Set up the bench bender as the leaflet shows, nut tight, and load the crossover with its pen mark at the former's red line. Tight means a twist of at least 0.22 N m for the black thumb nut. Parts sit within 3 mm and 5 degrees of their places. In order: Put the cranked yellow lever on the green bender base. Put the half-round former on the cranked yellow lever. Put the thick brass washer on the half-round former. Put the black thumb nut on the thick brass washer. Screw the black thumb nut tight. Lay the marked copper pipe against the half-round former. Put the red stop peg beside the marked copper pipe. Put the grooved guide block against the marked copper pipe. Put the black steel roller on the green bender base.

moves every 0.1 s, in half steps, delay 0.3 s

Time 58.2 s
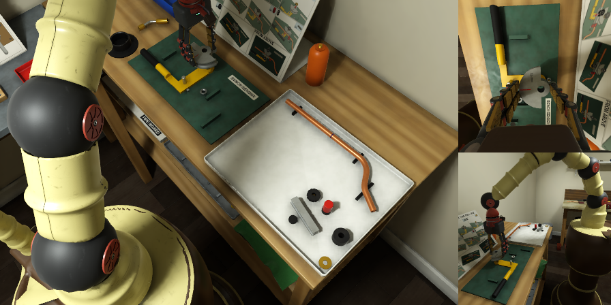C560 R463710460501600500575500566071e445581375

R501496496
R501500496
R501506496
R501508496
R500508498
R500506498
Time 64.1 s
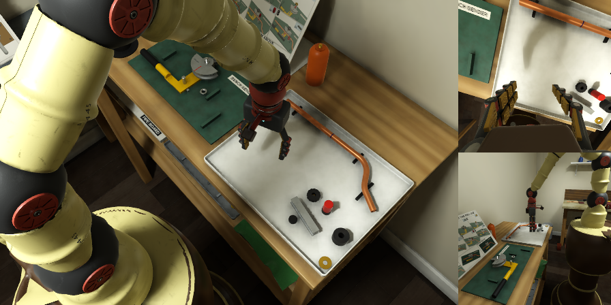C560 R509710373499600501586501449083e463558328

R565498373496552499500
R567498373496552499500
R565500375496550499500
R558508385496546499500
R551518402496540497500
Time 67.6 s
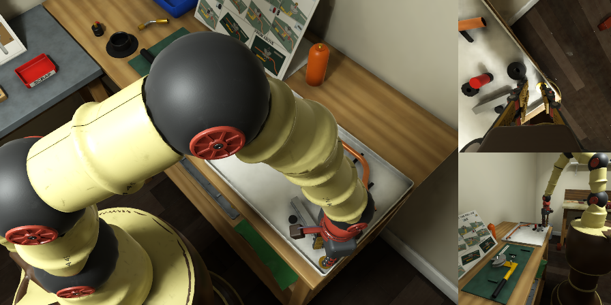C560 R539728314500600500511500401029e488568305

R489502512
R491498504
R494488501
R496474497
R500462492
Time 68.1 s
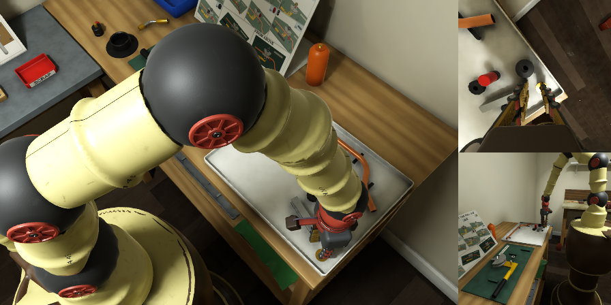C560 R538728319500600500511500401029e488567307

R499462485
R499474477
R501486476
R500494482
R499496494
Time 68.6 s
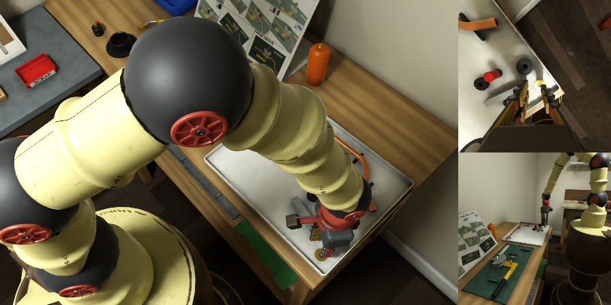C560 R537722317500600500511500401029e484564305

hold
hold
hold
hold
R494496501
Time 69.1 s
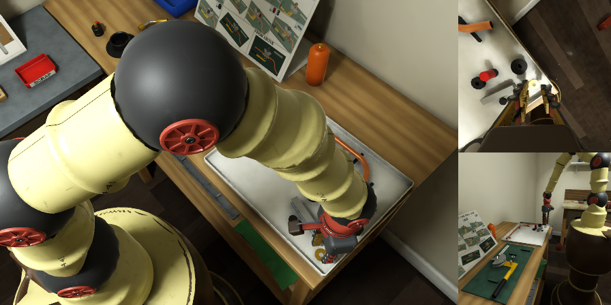C560 R538721314500600500511500401029e483563303

hold
hold
R498498500
hold
hold
R498506500500500500512
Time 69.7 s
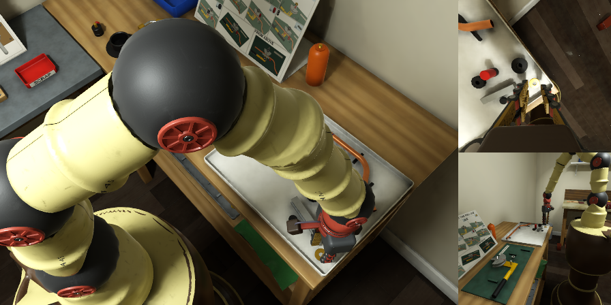C560 R537721314500600500511500401029e483563304

R498514500
R496522501
R498522502
R498524500
R498522500
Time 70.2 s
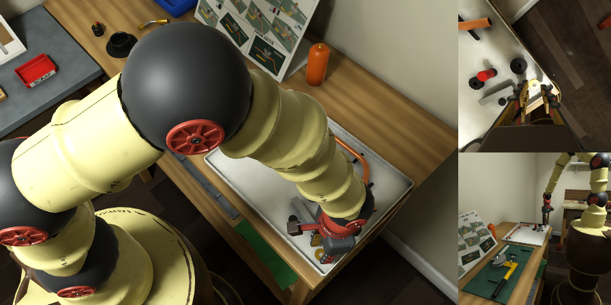C560 R537723314499600500511500401029e484564304

hold
R496502499
hold
hold
hold
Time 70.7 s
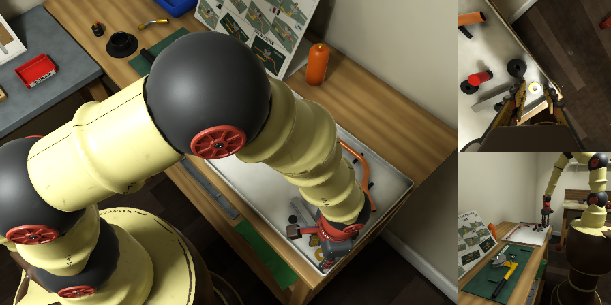C560 R537728315500600500511500401041e488567305

R498498500500500500460
hold
hold
hold
hold
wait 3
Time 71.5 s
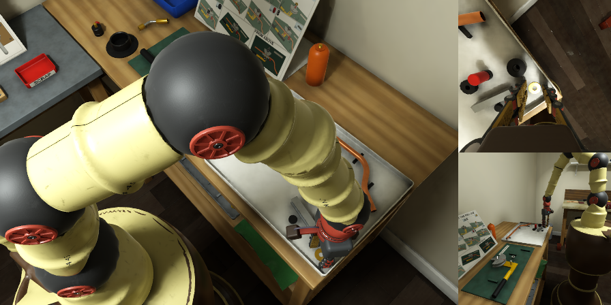C560 R537728314500600500511500401033e488568305

hold
hold
R496484499
R496460499
R497434505
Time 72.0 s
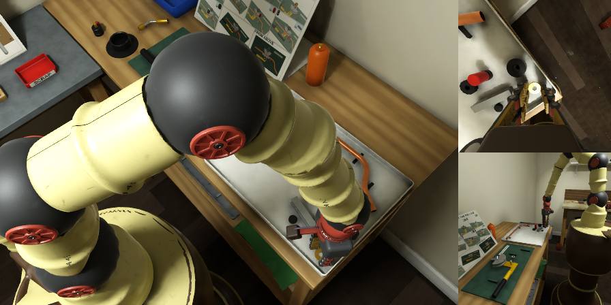C560 R537728314500600500511500401028e488568305

R493418513500498500500
R480422539500490500500
R462444576500482500500
R447468609500474500500
R439486628500468502500
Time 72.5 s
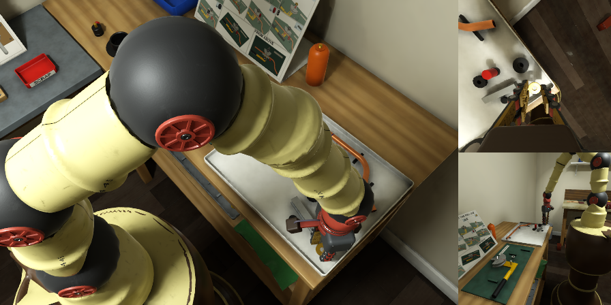C560 R537718316500600500511500401028e480561304

R434494631502466502500
R434498631502468502500
R434498631504468501500
R434496633504468501500
R434496633504466503500
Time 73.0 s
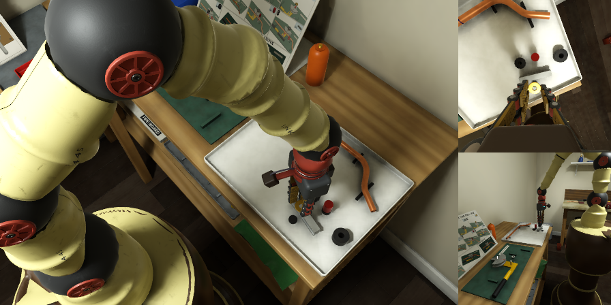C560 R525710341500600499533498406028e469556314

R434498633504466503500
R436498634504468503500
R434498631504468501500
R436496632504466501500
R434498631502466502500
